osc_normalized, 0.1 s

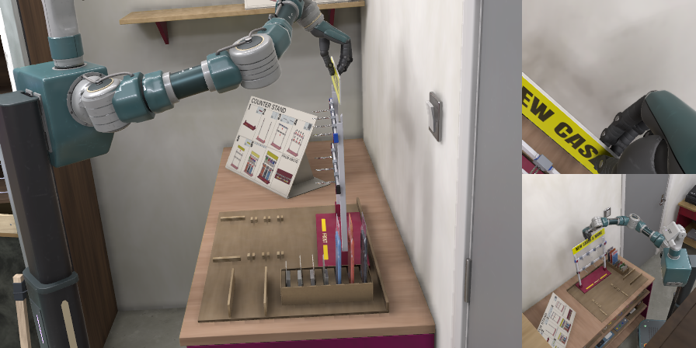R 677 -260 517, -3 -2 -100, 85 -53 -2, 0, tips 15 40 124, 21 54 125, 4 53 124, -12 50 122, -28 51 109. Base. Camera -526 -1498 903, 56 75 -36, 78 -62 -8

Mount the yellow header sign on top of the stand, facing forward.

[0.002, -0.004, 0.000, 0.021, 0.003, -0.007, 1.00, 0.000, 0.000, 0.000, 0.000, 0.000, 0.000, 0.000, 0.000, 0.000, 0.000, 0.000, 0.000, 0.000, 0.000, 0.000, 0.000, 0.000, 0.000]
